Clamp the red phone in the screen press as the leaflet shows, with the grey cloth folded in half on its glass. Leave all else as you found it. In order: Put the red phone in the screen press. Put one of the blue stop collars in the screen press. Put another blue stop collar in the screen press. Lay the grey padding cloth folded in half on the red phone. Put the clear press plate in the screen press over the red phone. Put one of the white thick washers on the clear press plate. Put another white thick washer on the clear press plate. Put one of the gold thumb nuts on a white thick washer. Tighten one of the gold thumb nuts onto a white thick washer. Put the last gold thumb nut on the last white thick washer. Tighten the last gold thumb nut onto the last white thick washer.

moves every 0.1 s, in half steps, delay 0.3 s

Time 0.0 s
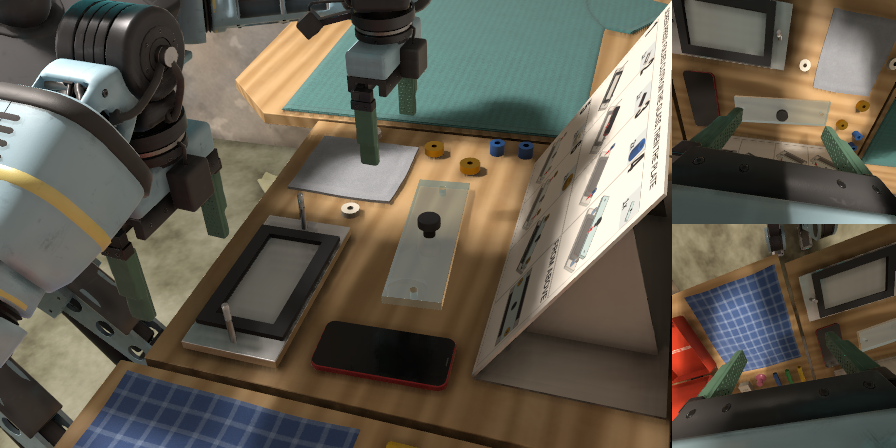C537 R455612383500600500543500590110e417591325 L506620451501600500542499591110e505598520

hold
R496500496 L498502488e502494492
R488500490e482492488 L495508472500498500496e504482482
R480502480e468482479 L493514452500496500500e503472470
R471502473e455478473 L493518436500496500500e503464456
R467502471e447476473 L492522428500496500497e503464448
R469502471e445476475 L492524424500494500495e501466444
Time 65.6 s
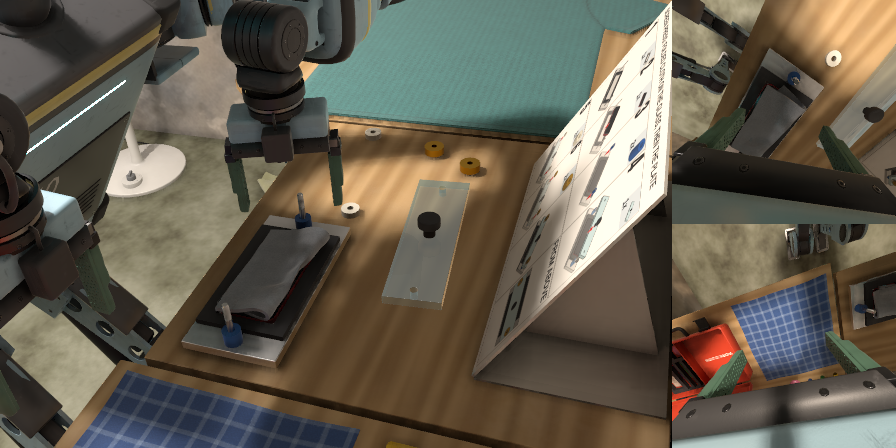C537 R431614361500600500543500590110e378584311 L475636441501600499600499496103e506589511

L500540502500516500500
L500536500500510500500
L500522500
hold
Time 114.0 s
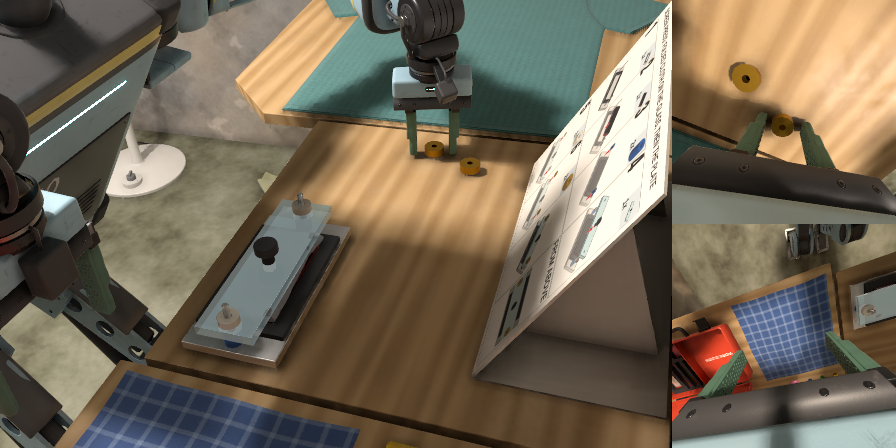C537 R431614361500600500543500590110e378583311 L522657499499600501400499509047e483598565

hold
L500500500500500500495
hold
L500500500500500500495
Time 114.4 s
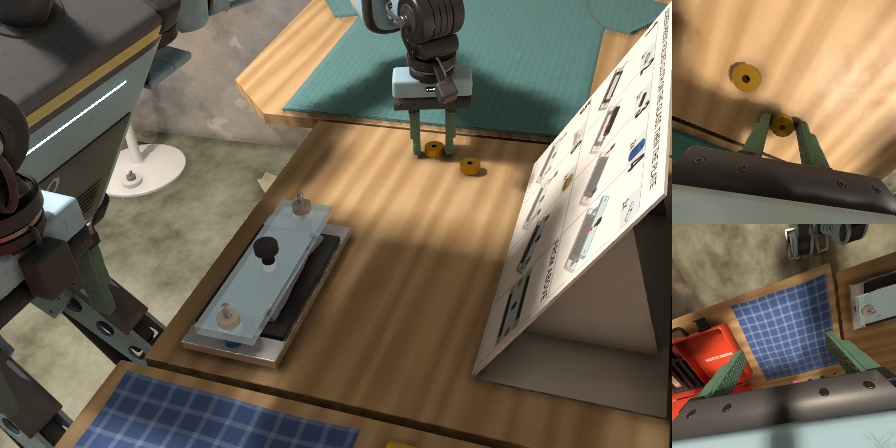C537 R431614361500600500543500590110e378583311 L522657499499600501400499509037e483598565

hold
L500500500500500500495
hold
hold
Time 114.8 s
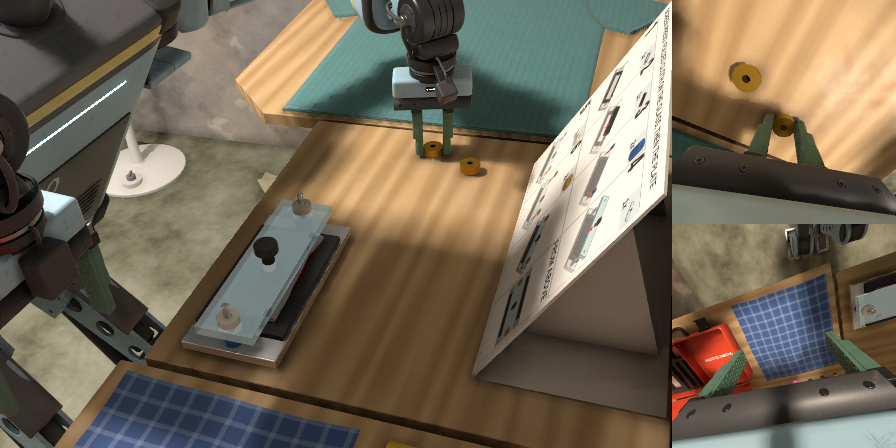C537 R431614361500600500543500590110e378583311 L522657499499600501400499509029e483598565

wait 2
L500482500500492500500e502488498
L498462498500482500500
L494446494500474498500
L488442490500468500500
L482454482500464500500
L475472477500464500500
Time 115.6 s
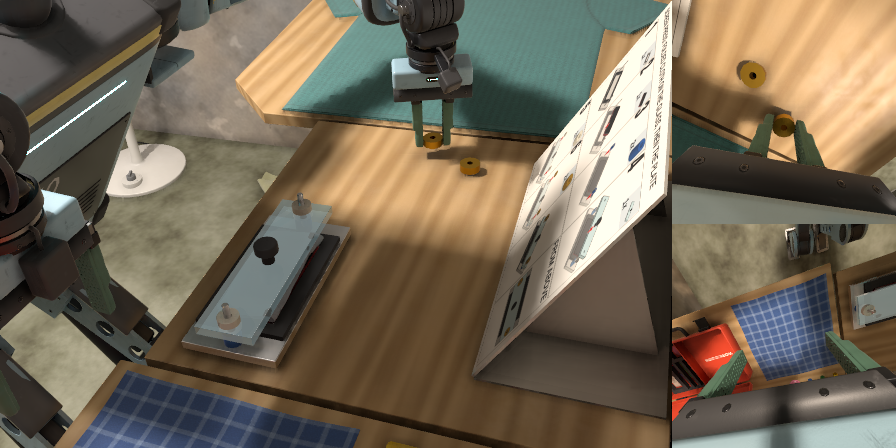C537 R431614361500600500543500590110e378583311 L521651499500600501400500497029e483596565

L471480475500464500500
L471482475500464500500
L471482473500464502500
L471482473500464502500
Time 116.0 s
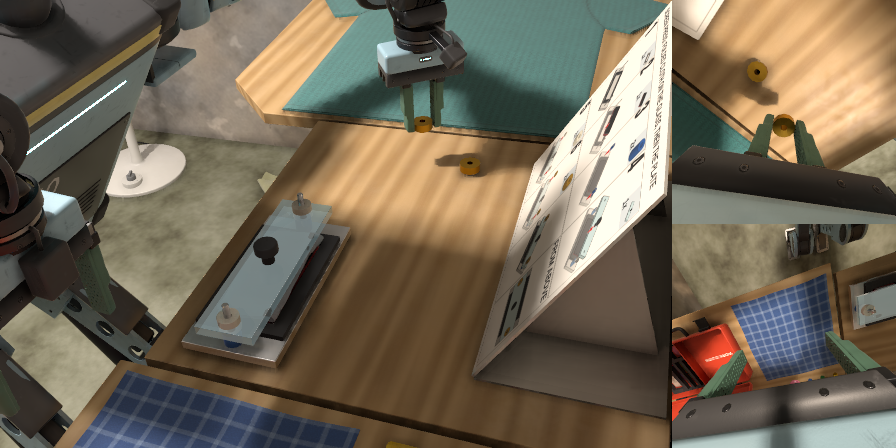C537 R431614361500600500543500590110e378583311 L517644495500600501404500474029e484594564

L471482473500464500500
L471484473500464500500e512488486
L471484473500464500500
L471486473500464500500
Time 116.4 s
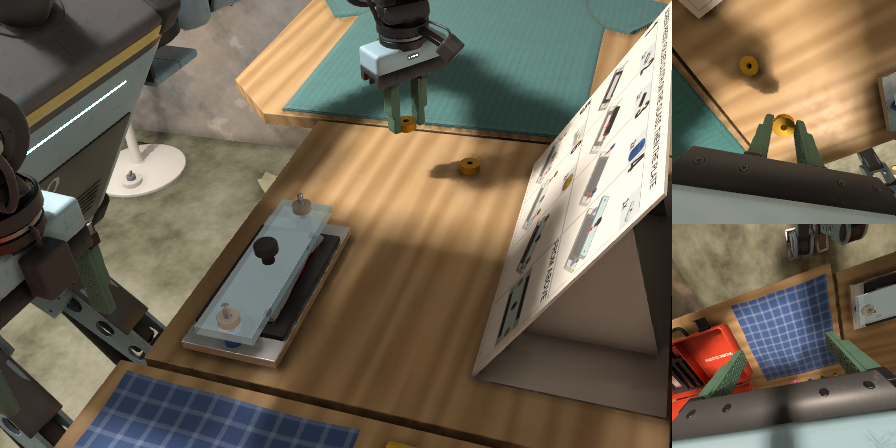C537 R431614361500600500543500590110e378583311 L510639488499600501416500446029e486593561

L471488473500464500500
L471488473500464500500
L471492475500464500500
L471498475500464502500
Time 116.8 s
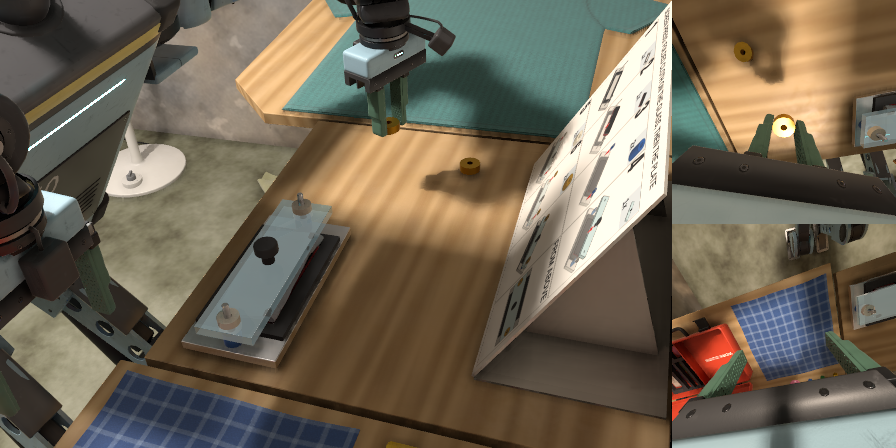C537 R431614361500600500543500590110e378583311 L505637482499600500431500427029e489592558

L473500475500464502500
L471500473500464500500e514488482
L471500473500464500500e514488480
L471498475500464500500
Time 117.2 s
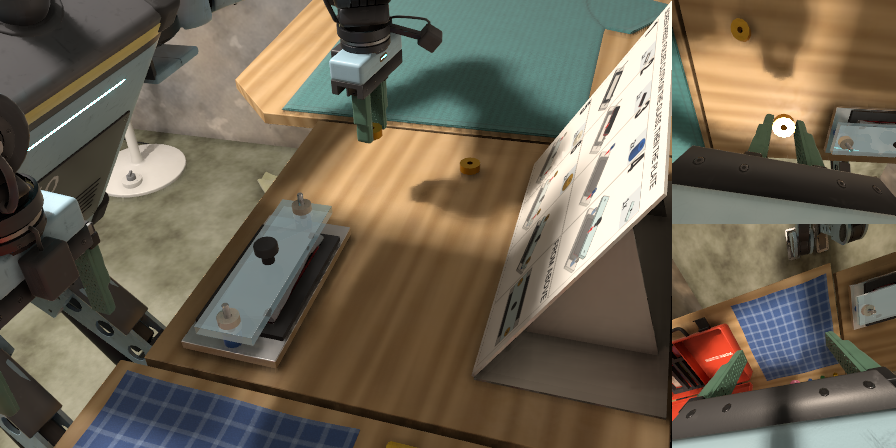C537 R431614361500600500543500590110e378583311 L499635476499600500456500410029e493591553

L471500475498464500500
L471500475498464500500
L471500477500464500500
L471500477500464500500
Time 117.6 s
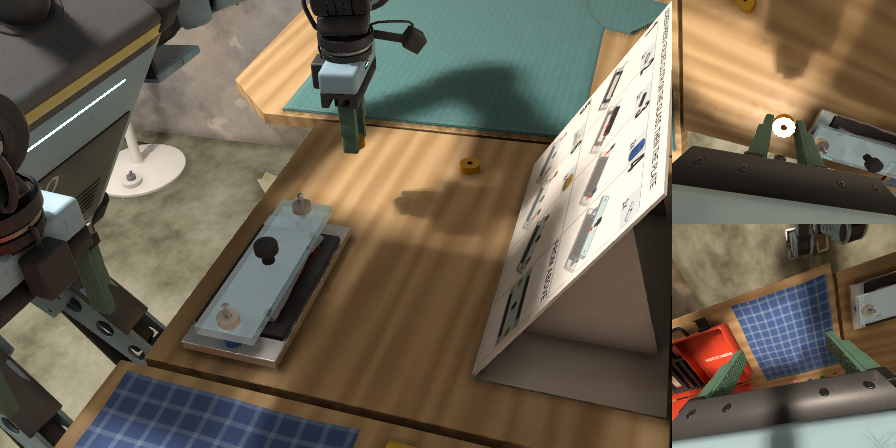C537 R431614361500600500543500590110e378583311 L493635471499600500479500402029e495589549

L473498475500464500500
L473498475500464500500
L471498475500462500500
Re500500500 L471498475500462502500e513486466
